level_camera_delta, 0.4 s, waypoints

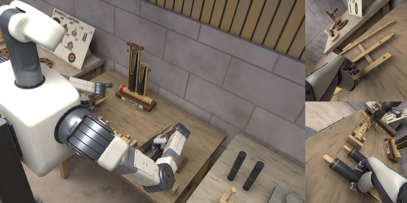R 151 1101 875, 10 99 -10, -75 14 65, 32, tips 17 24 126, 21 71 127, 3 71 127, -12 80 122, -28 82 109. L -268 1104 1192, 0 100 0, 79 0 -61, 12, tips 16 -33 124, 21 -60 126, 4 -59 125, -12 -68 122, -28 -70 109. Base. Camera 1133, 7 65 76, 99 -10 0

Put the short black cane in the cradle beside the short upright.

R500446500500500500485t500527493i500488498m501489497r500500500 L499448500500500500488t500491498i500505499m500504498r500500500l500500500 B500500500
